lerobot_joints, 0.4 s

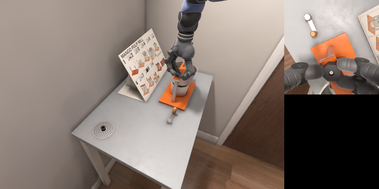R joints 117 33 -114 94 -79 21 153, 822 -211 198, 1 0 -100, 100 -7 1, 18, tips 0 -23 159, 15 17 159, -15 17 160. Torso joints 561. Base. Camera 453 280 618, 59 -44 -68, -60 -80 -1
{"j1.pos": 116.5, "j2.pos": 33.3, "j3.pos": -113.9, "j4.pos": 94.4, "j5.pos": -79.3, "j6.pos": 20.5, "j7.pos": 152.5, "grip.pos": 12, "thumb_x.pos": 0.0, "thumb_y.pos": -23.4, "thumb_z.pos": 159.1, "index_x.pos": 15.2, "index_y.pos": 17.0, "index_z.pos": 159.4, "middle_x.pos": -15.2, "middle_y.pos": 17.4, "middle_z.pos": 159.6, "t1.pos": 561.2, "forward.pos": 0.0, "left.pos": 0.0, "turn_left.pos": 0.0}

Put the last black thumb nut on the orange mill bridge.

{"j1.pos": 117.8, "j2.pos": 32.8, "j3.pos": -116.1, "j4.pos": 94.5, "j5.pos": -77.6, "j6.pos": 21.7, "j7.pos": 142.8, "grip.pos": 17, "thumb_x.pos": 0.0, "thumb_y.pos": -27.4, "thumb_z.pos": 159.1, "index_x.pos": 15.2, "index_y.pos": 21.2, "index_z.pos": 159.3, "middle_x.pos": -15.2, "middle_y.pos": 21.7, "middle_z.pos": 159.6, "t1.pos": 561.2, "forward.pos": 0.1, "left.pos": 0.0, "turn_left.pos": 0.0}
